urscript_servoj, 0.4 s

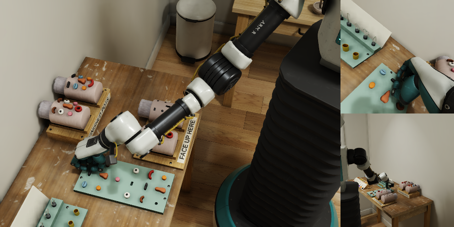R joints 35 17 40 -18 -45 62, 591 -484 25, 15 2 -99, 54 -84 7, 4, tips 18 33 106, 18 61 108, 6 43 74, -10 40 66, -21 39 60. Torso joints 446. Base. Camera 948 95 1107, -50 -38 -78, -61 79 1
servoj([0.6154, 0.2976, 0.6989, -0.3090, -0.7906, 1.0894])
rq_move(245)
set_thumb([0.018, 0.033, 0.106])
set_index([0.018, 0.061, 0.108])
set_middle([0.006, 0.043, 0.074])
set_ring([-0.010, 0.040, 0.066])
set_little([-0.021, 0.039, 0.060])
set_torso([0.446])
set_base([0.000, 0.000, 0.0000])

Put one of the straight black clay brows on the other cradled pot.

servoj([0.6263, 0.2938, 0.6587, -0.3285, -0.7602, 1.1069])
set_little([-0.021, 0.039, 0.059])
set_base([0.000, 0.000, 0.0001])
